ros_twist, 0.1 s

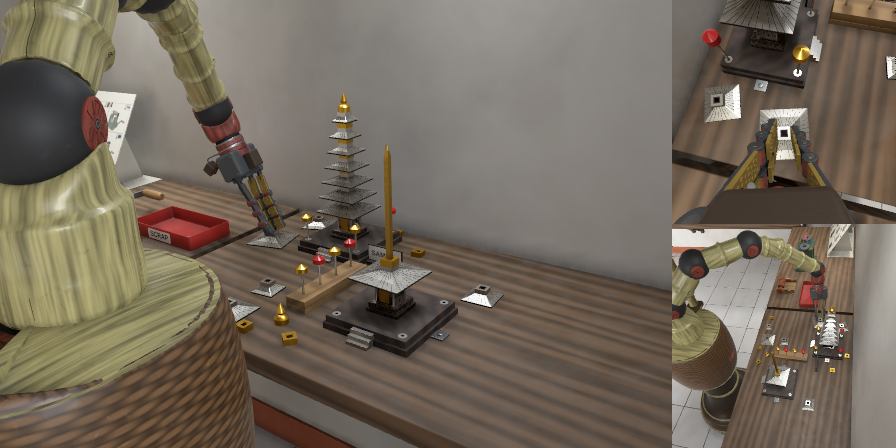R 653 320 37, 11 -39 -91, -97 -25 -1, 19. Base. Camera -257 -604 514, 73 59 -35, 61 -79 -5

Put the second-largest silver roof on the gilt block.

twist: {linear: {x: 0.000, y: -0.006, z: 0.097}, angular: {x: 0.00, y: 0.00, z: 0.00}}
gripper: {position: 0.000}
cmd_vel: {linear: {x: 0.000, y: 0.000}, angular: {z: 0.00}}
